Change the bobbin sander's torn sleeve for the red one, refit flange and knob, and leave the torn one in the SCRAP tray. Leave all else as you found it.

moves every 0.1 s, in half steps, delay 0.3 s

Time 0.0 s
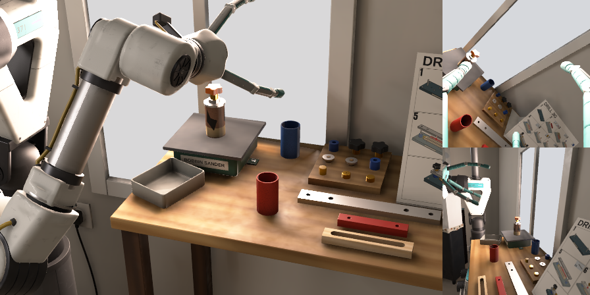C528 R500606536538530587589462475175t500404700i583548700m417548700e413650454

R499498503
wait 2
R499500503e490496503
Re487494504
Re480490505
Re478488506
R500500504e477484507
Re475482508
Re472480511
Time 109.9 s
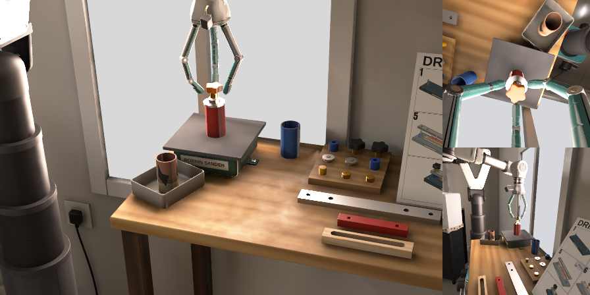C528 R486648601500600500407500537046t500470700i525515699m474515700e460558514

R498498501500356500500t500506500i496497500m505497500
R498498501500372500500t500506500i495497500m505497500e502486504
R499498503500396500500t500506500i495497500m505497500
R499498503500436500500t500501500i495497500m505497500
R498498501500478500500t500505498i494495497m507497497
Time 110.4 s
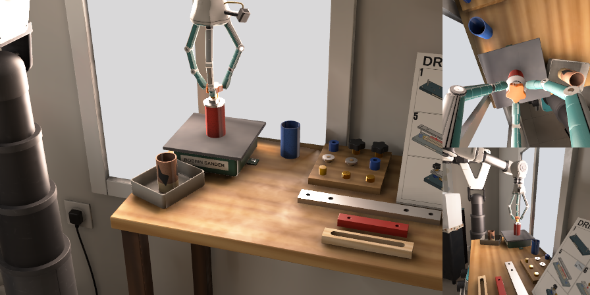C528 R486648601500600500420500440035t500477700i522512700m479512700e460555515

R498500501500526500500t500511496i487491494m515492494
R499500503500568500500t500518494i480487491m522489491
R499498503500604500500i479487492m521488492
R498498501499628498500m519486492e499510498
R498498501499642498500i478488492m518485492
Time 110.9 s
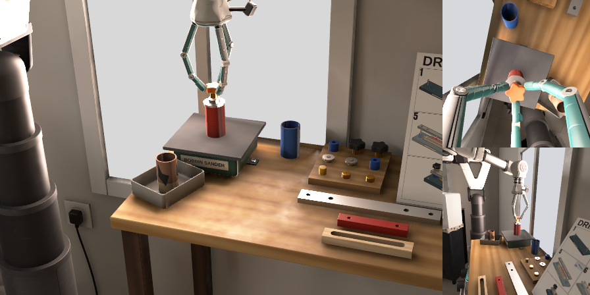C528 R486648601500600500439500421030t500479699i519511699m482511699e460554515

R498498501500648500500
R499498503500648500500e498512496
R498498501500648500500
R499498503499648498500
R499498503499650498500
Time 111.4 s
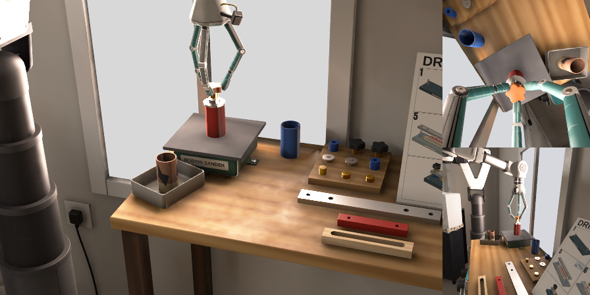C528 R486648601500600500400500499029t500480699i519511699m483511699e460557514

R498498501500650500500i479489492m518484492e497514495
R500498500502650499500
R500498500502648499500
R498498501499648498500
R498498501500648500500
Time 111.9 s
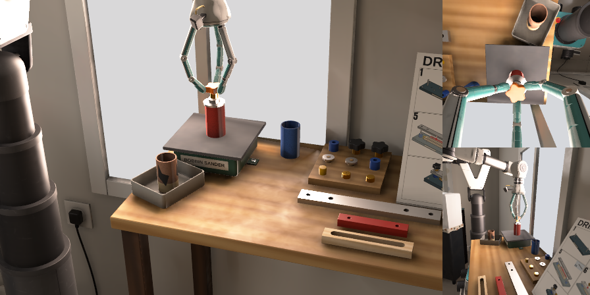C528 R486648601500600500449500586029t500480699i519511699m483511699e460560514

R500498500500650500500e496522497
R500498500500650500500
R500498500500650500500
R498498501500648500500m518483492
R498498501499648498500e494528501
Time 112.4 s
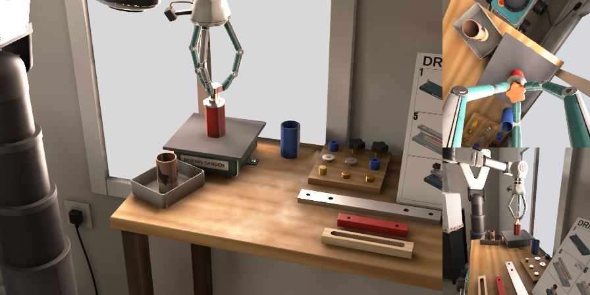C528 R486648601500600500548500587029t500480699i519511699m483511699e459565513

R498498501499648498500
R498498501499648498500e494526501
R498498501500650500500
R498498501502650499500
R497498499502650499500t500511497i486492495m511487495e491534500
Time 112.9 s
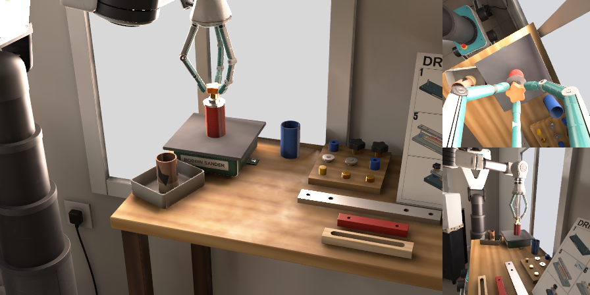C528 R486648601500600499600500502029t500480699i519511699m482511699e458571514

R498498501499644498500
R498498501500630500500t500512497
R496498502500608500500t500509498i490495497m508491497
R496498502500572500500t500503499i497498499m503497499
R496498502499540498500t500499500i501500500m500501500
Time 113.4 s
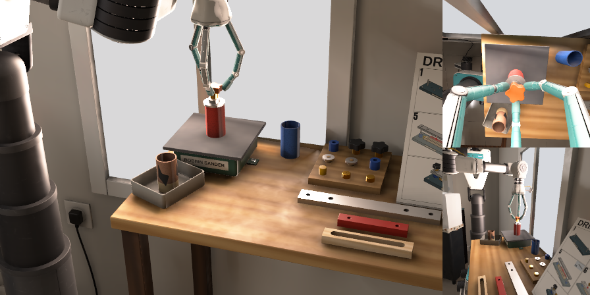C528 R486648601500600500553500415029t500479699i519511699m482510699e456578514

Rt500499500i501500500m499500500
Rt500498500i501501500m498500500
R498498501500502500500t500498500i501502500m497500500
Rt500494500i505504500m494503500
Ri505503500
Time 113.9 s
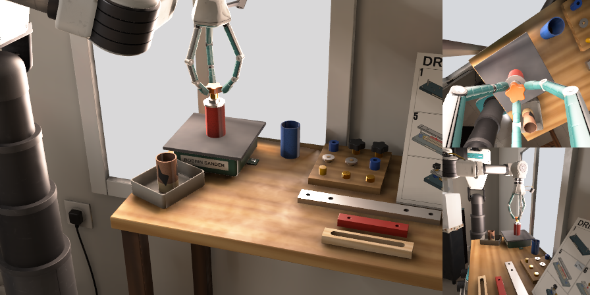C528 R486648601500600500514500401033t500477699i521512699m481512699e455581514

Rt500496500i503501500
Ri501500500
R499498503500492500500
R499498503500466500500
R499498503500432500500e507476496
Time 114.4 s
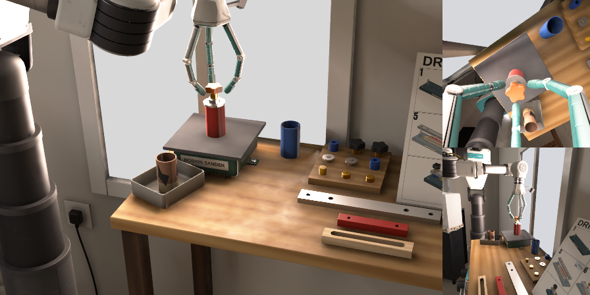C528 R486648601500600500514500401046t500471699i526515699m475515700e455581514

R498498501500398500500
R498498501500374500500
R498498501500362500500
R498500501500356500500e511464499
R499500503498356501500
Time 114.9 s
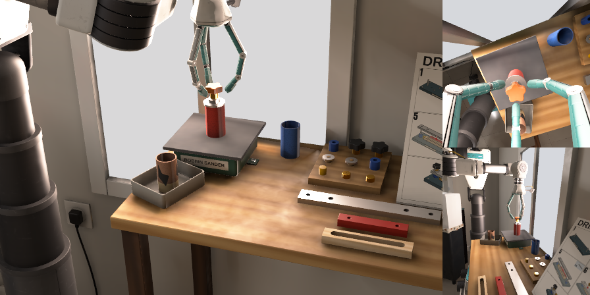C528 R486648601500600500550500414046t500470699i526515699m474515700e456577514

R499498503498354501500
R497498504498354501500
R499498503500354500500e506466495
R498498501500354500500
R498498501500356500500
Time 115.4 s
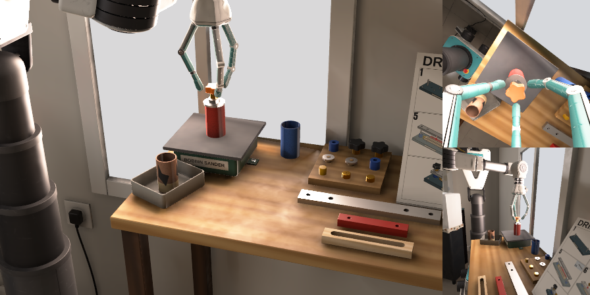C528 R486648601500600499600500496046t500470699i526515699m474515700e458570514

R498498501498356501500
R498498501498354501500
R498498501498354501500
R498498501500354500500e504474498
R499498503500354500500
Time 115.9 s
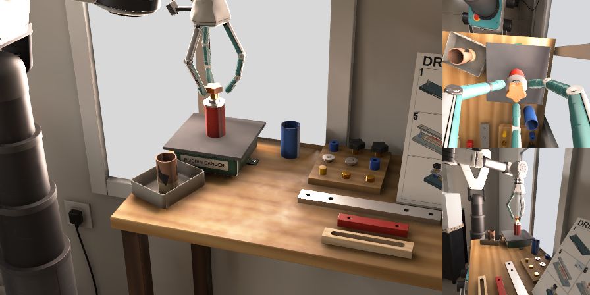C528 R486648601501600500556500583046t500470699i526515699m474515700e459564514

R499498503500354500500
R498500501498354501500
R498498501498354501500
R498498501498354501500
R499498503500354500500e503482505
